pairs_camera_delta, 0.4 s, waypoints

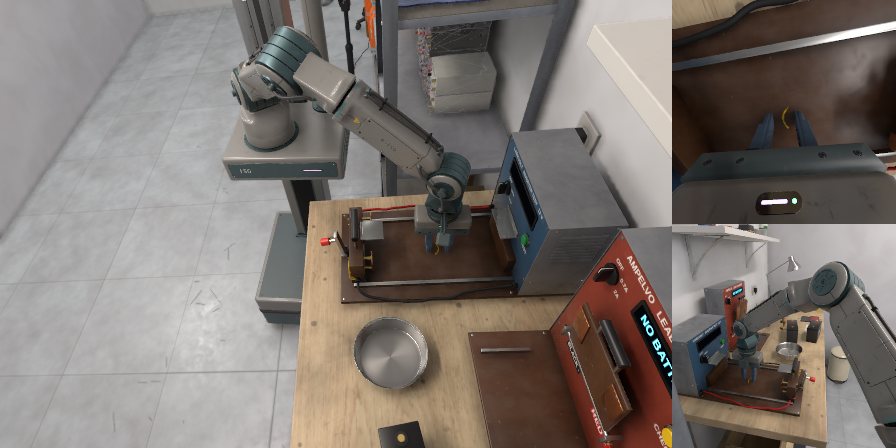R 232 51 908, 12 62 78, -99 0 15, 30. Camera 791, -11 -62 -77

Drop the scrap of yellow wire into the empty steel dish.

position x=+1 y=+2 z=+2 rotation rx=+0.0 ry=+0.0 rz=+0.0 grip=-30
